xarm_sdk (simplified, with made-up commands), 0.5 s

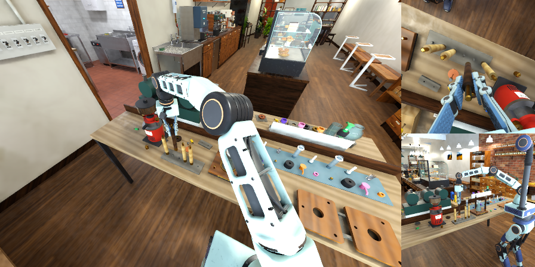R 410 533 226, 0 1 -100, -61 79 0, 21. Base. Head 25 44. Camera -6 170 724, 65 30 -69, 42 -91 0
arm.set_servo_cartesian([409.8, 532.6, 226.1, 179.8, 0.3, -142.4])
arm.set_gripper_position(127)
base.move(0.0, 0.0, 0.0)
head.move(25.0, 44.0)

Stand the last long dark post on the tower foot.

arm.set_servo_cartesian([432.6, 424.7, 243.8, 179.8, 0.3, -142.4])
arm.set_gripper_position(62)
